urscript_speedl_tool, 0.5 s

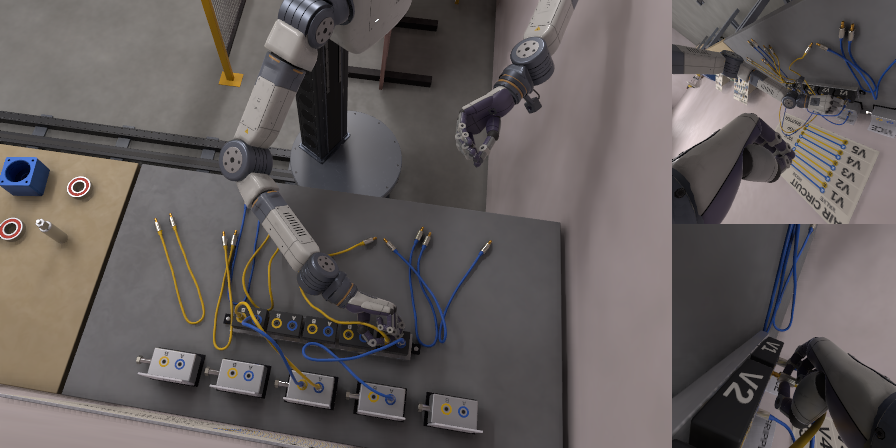R 102 1115 176, 27 36 -89, 96 0 29, 0, tips 16 37 106, 18 59 107, 7 45 63, -10 43 56, -22 42 51. L 268 852 492, -15 -4 -99, 86 -50 -11, 0, tips 14 -46 122, 22 -51 126, 4 -49 125, -13 -51 122, -28 -53 109. Base. Camera 1184, -1 92 38, 100 1 0

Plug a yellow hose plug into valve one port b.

speedl(in_tool([-0.036, 0.004, -0.017, 0.00, 0.00, 0.00]), a=5) # right
rq_move(240) # right
set_thumb([-0.005, -0.046, 0.026]) # right
set_index([-0.009, 0.045, 0.025]) # right
set_middle([0.000, 0.001, 0.016]) # right
set_ring([0.000, -0.005, 0.017]) # right
set_little([0.001, -0.005, 0.017]) # right
speedl(in_tool([0.000, 0.000, 0.000, 0.00, 0.00, 0.00]), a=5) # left
rq_move(254) # left
set_thumb([0.000, 0.000, 0.000]) # left
set_index([0.000, 0.000, 0.000]) # left
set_middle([0.000, 0.000, 0.000]) # left
set_ring([0.000, 0.000, 0.000]) # left
set_little([0.000, 0.000, 0.000]) # left
set_base([0.000, 0.000, 0.000])
